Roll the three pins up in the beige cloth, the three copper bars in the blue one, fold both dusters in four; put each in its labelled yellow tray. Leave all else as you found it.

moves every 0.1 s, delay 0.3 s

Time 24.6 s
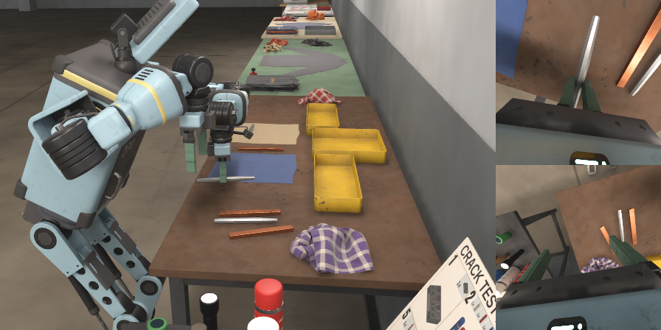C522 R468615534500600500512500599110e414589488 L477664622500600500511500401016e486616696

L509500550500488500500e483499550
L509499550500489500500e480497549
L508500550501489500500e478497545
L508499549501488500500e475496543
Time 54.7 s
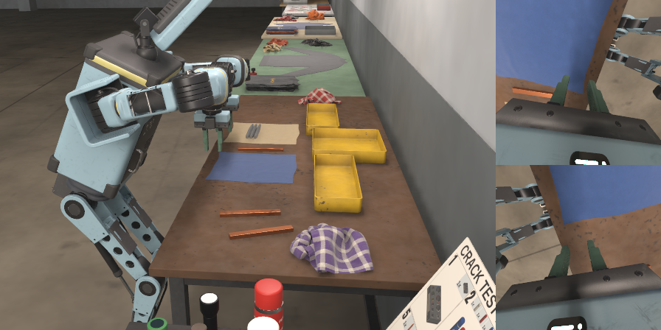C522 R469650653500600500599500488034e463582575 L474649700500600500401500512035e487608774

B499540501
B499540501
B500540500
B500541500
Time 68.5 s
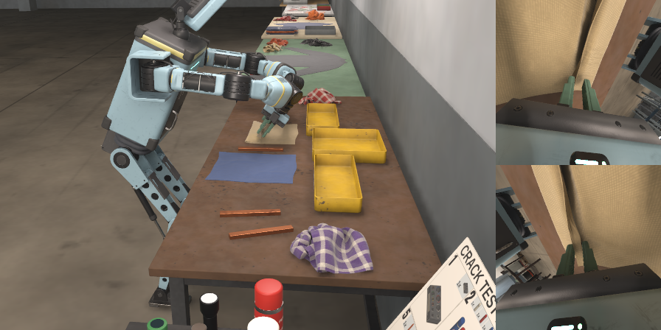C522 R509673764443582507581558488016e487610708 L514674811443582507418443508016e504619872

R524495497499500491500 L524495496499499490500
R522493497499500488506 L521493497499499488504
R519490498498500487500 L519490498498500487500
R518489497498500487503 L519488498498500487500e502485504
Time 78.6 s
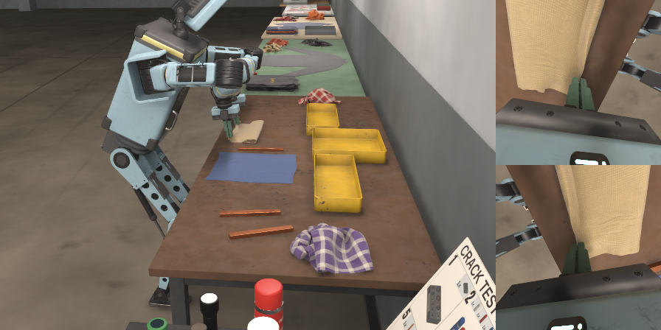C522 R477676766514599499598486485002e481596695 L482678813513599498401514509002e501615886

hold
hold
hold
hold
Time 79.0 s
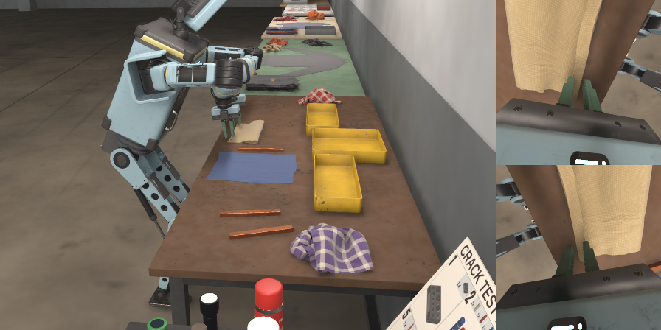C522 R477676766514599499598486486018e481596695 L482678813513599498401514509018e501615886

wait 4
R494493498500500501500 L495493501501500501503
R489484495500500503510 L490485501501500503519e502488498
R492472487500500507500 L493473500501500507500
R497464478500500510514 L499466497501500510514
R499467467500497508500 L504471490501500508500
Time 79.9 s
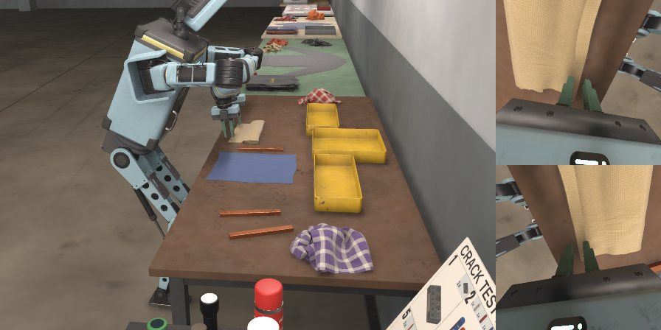C522 R476675766513599499598487486018e481595694 L481677813513599499401513509021e501615886

R499475459500493505504e459489458 L506481483501501505510
R498481454500491502500e453494456 L506490477
R498484453500491501505e450501459 L506494474500501500510
R498485452500491500500e447506464 L506496474
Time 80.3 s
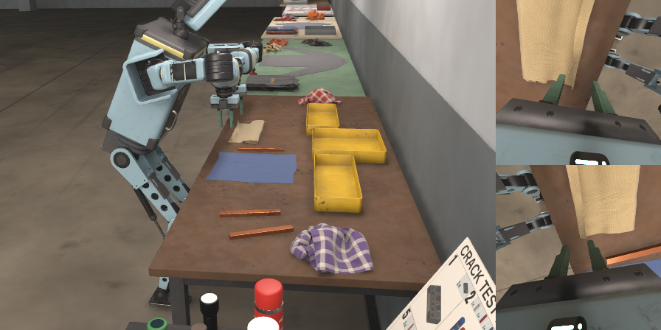C522 R474662757502600499599498487035e471587682 L481665811502600500400502509049e502607886

R499485452500490500504 L507496474500501500510
R499486452499490500500 L508497474
R499486454499491500503 L507497475500500500506
R499488462499493500500 L505497480
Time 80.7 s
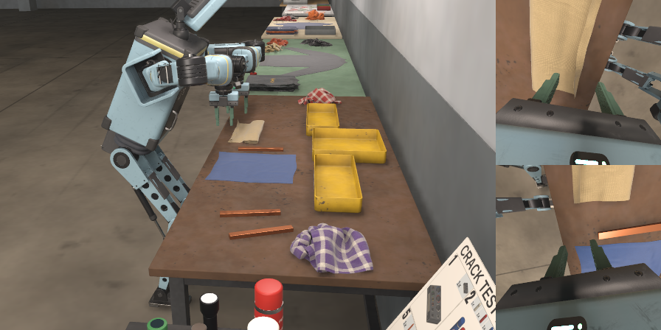C522 R473654736501600500600499501044e449587664 L483661801500600500401500511069e505605875

R499492473499495500500 L504498486499501500500
R500496486499497500500 L503499493
hold
hold
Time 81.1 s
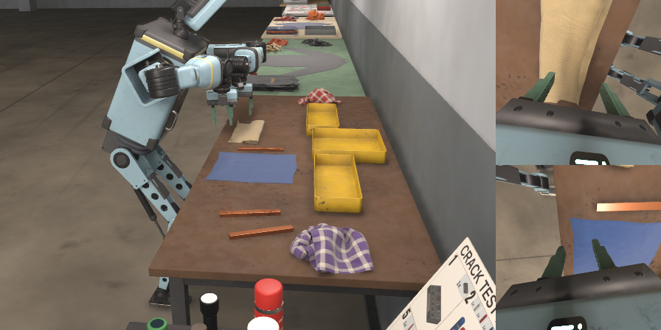C522 R473648717501600500599499514051e428593654 L486660790500600501401500511086e506605865

hold
B501500500
B510500500
L500500500 B524500500
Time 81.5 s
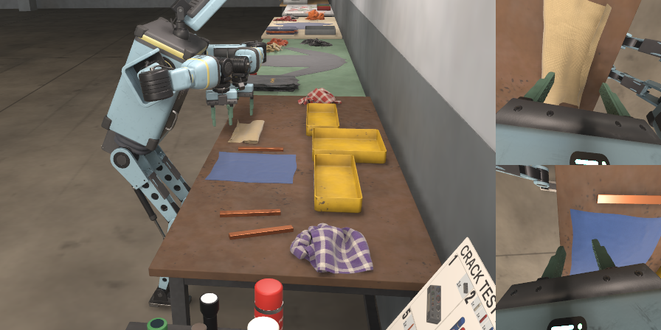C522 R473647714501600499599500517051e424595653 L487660788500600500401500512086e506605864

B536500500
B538500500
B529500499
hold
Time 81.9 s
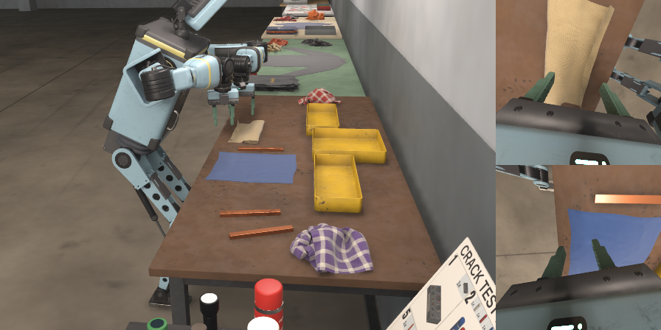C522 R476647713501600499599499517051e429595653 L490659788500600500401500512086e510605863

hold
hold
hold
hold
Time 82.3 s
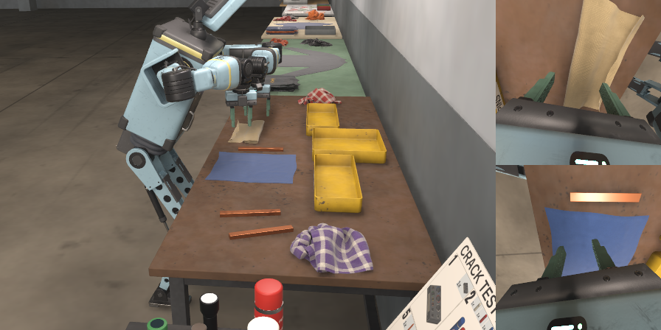C522 R490648711500600499599500516051e441595652 L505660786499600500401499512086e523605862

hold
hold
L499501500
L500506500
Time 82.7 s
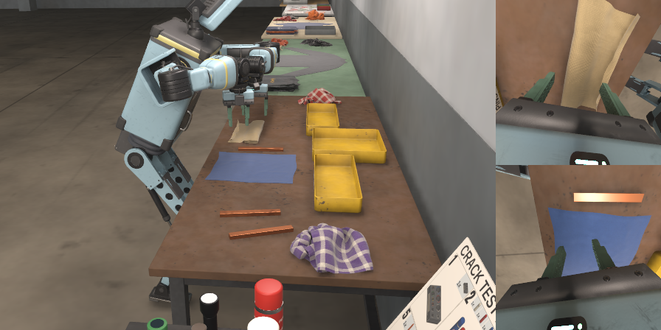C522 R488647712500600499599500517051e440595652 L503660786500600500401500512086e522605862

L500513500
L500521500
L500527500
L500530500
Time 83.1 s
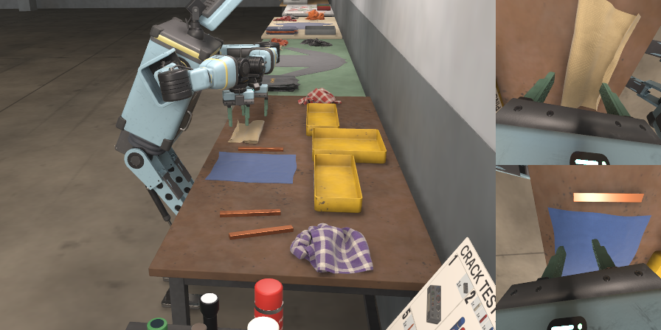C522 R488647712501600499599500517051e440595652 L502661786500600500401500512086e522605862

L500529500
L500524500
L500517500
L499509500
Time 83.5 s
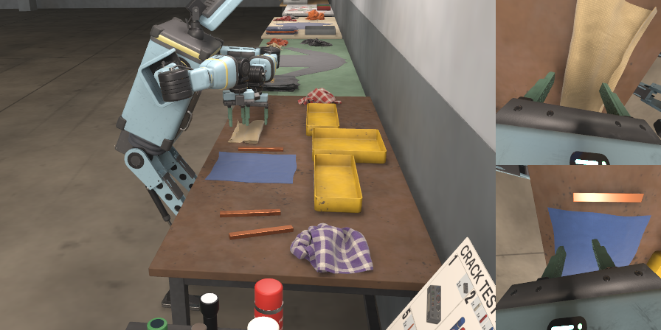C522 R488647712501600499599500517051e440595652 L502671786500600500401500512086e521612862

hold
hold
hold
L500500500500499500491
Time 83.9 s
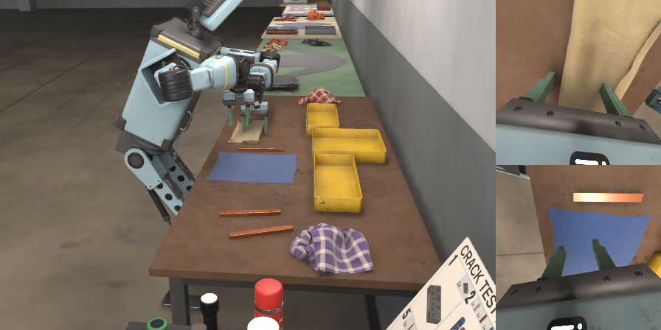C522 R488647712501600499599500517051e440595652 L502679786500600500401500512086e521616862

hold
hold
hold
L500499500500501500492
hold
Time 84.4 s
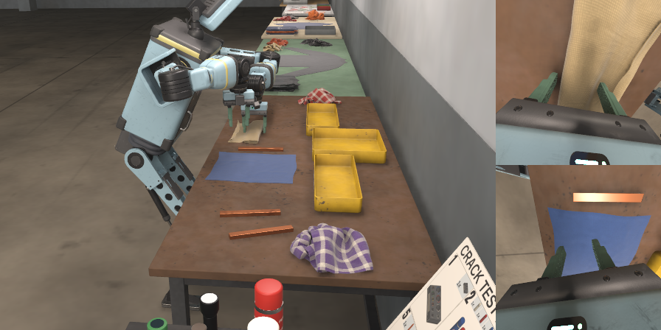C522 R488647712501600499599500517051e440595652 L502679786500600500401500511077e521617862

hold
hold
L500501500500499500492
hold
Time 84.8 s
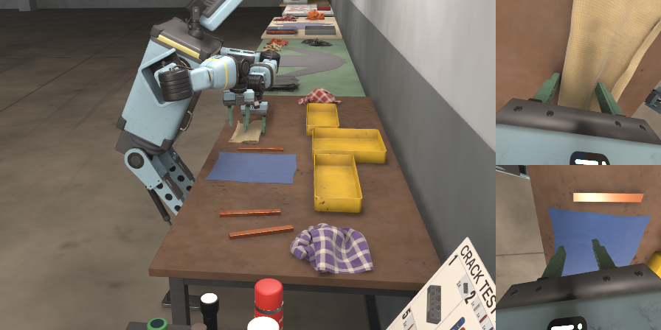C522 R488647712501600499599500517051e440595652 L502679786500600500401500512069e521616862

L500500500500500500500
hold
hold
hold
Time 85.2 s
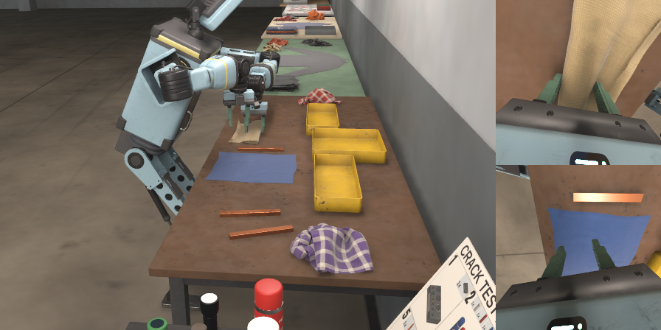C522 R488647712501600499599500517051e440595652 L502679786500600500401500511061e521617862

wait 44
L500500500500500500492
hold
hold
hold
L500500500500500500494
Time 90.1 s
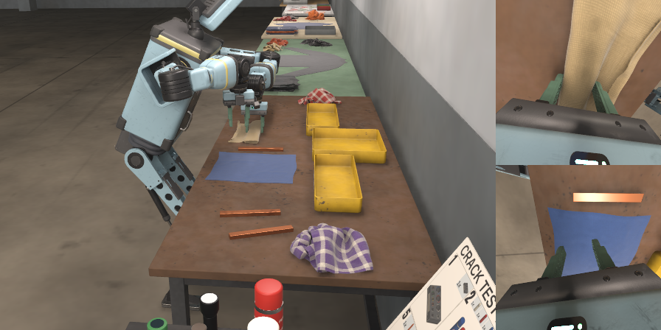C522 R488647712501600499599500517051e440595652 L502679786500600500401500512053e521616862

hold
hold
hold
L500500500500500500490
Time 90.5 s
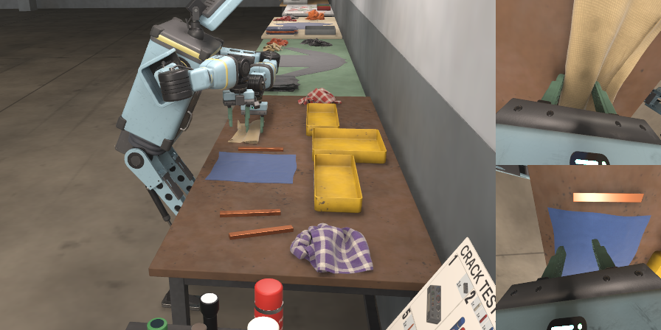C522 R488647712501600499599500517051e440595652 L502679786500600500401500512052e521616862

L500500500500500500490
L501500500500500499490
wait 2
L500500500500500500500
hold
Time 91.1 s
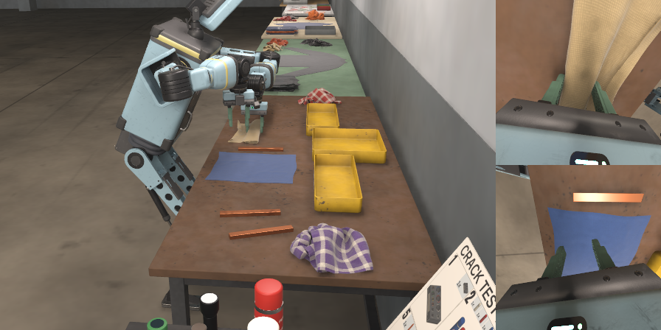C522 R488647712501600499599500517051e440595652 L502679786500600500401500512051e521616862

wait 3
L501494500
L501488500
L501479500e502484501
L500472500
L503466501
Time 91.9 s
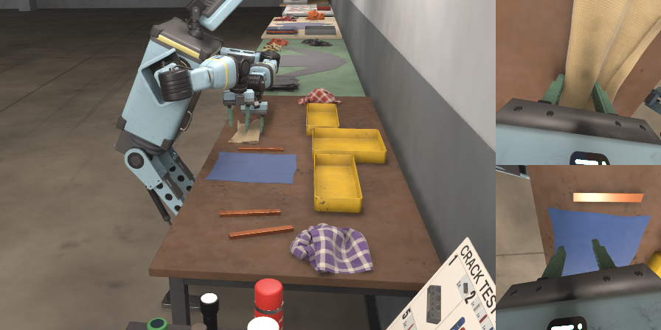C522 R488647712500600499599500517051e440595652 L502678786500600500401500512051e521616862

L506468503
L511473506
L516477509
L520481511
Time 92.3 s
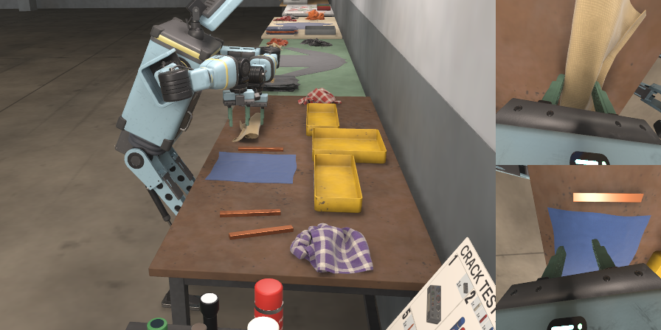C522 R488647712501600499599500517051e440595652 L503668787500600500401500512051e522609862

L522484512
L522486512
L522486512
L522486512
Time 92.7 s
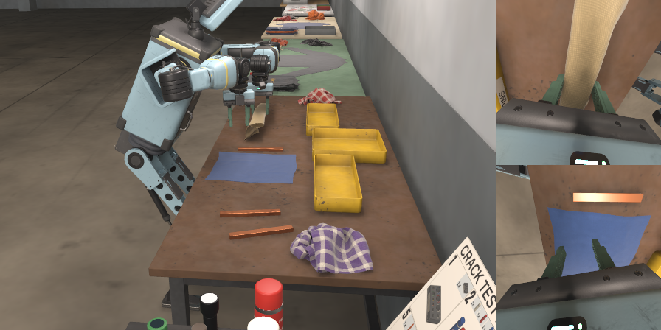C522 R488647712501600499599500517051e440595652 L509659790500600500401500512051e521604867

L523486512
L523487512e497491513
L523487513
L522486512
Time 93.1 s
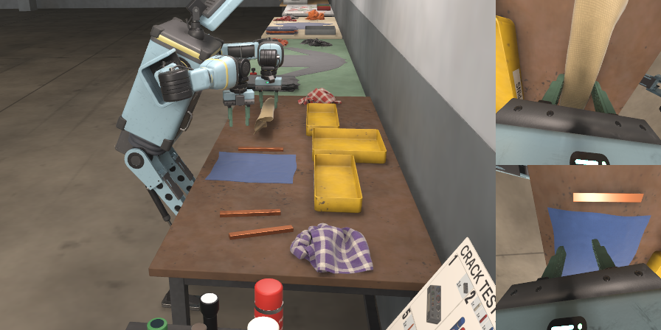C522 R488647712500600499599500517051e440595652 L519654795500600500401500512051e520602873

L521487512
L517488509
L512491507
L507494503
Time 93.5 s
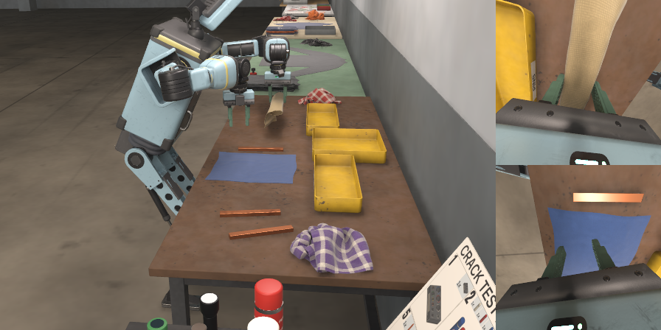C522 R488647712500600499599500516051e440594652 L529649801500600500401500512051e519599878

hold
hold
L499498500
hold
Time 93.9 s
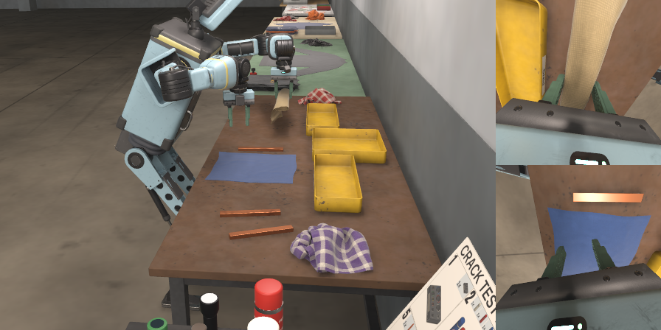C522 R488647712500600499599500516051e440594652 L535646804500600500401500512051e519598880

hold
hold
hold
hold
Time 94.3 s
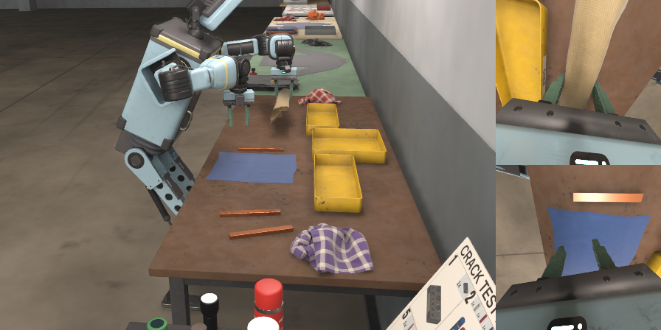C522 R488647712500600499599500517051e440594652 L535646804500600500401500512051e519598880

hold
hold
hold
hold
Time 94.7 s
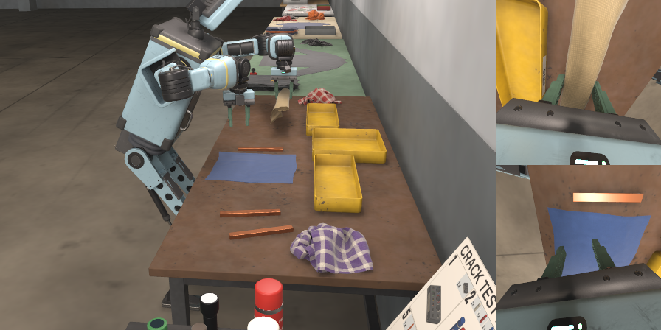C522 R488647712500600499599500517051e440594652 L535646804500600500401500512051e519598880

L506498501500500499500
L513498503
L520498505499500498500
L525498506499500497500
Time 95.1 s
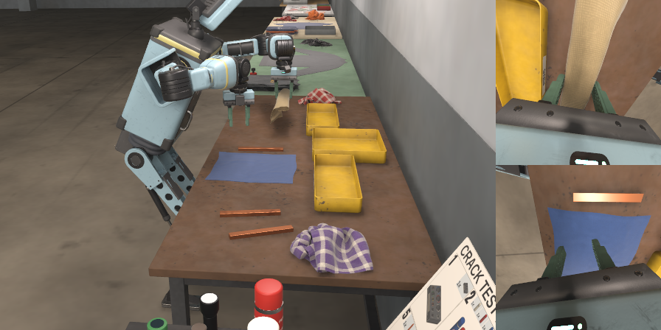C522 R488647712500600499599500517051e440594652 L535646804500600500401500512051e519598880

L528497506500499497500
L528497506500499497500e500496499
L528498506500500497500e500497499
L528498506500500497500e500499499
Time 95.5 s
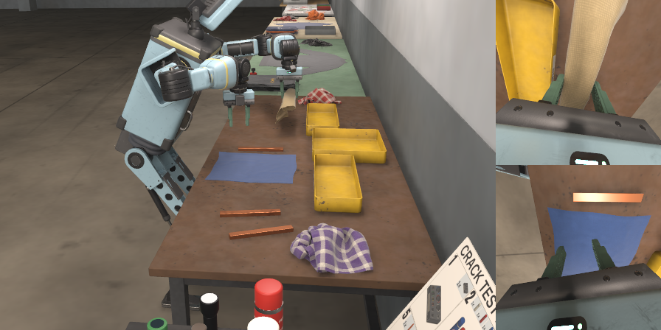C522 R488647712500600499599500517051e440594652 L543646806503600499401503512051e519599880

L528497506499500497500e501500497
L528497506499500497500e501499496
L528497506500500497500e501497494
L528498506500500497500e501500494
